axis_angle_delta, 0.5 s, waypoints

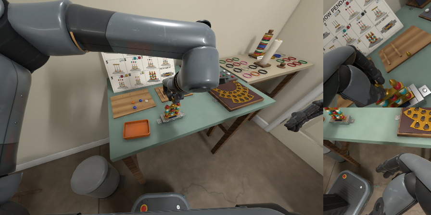R 266 -435 1014, -60 47 -65, 79 25 -56, 96, tips 17 -13 122, 29 106 123, 6 107 125, -18 107 121. L 457 -66 974, 10 3 -99, -94 -32 -11, 4, tips 17 -36 123, 24 -57 125, 6 -57 125, -13 -42 57. Base. Head -2 46. Camera 131 -3 1266, 69 -2 -72, -4 -100 0

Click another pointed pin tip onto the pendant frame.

right position: 0.0 0.0 0.0
left position: 0.0 0.0 -0.5; rotation: 0.51 0.83 0.24 0.2; gripper: 0.0; thumb: 0.1 -0.8 -0.2; index: 0.0 0.4 -0.1; middle: 0.0 0.3 -0.1; ring: 0.0 0.0 0.0
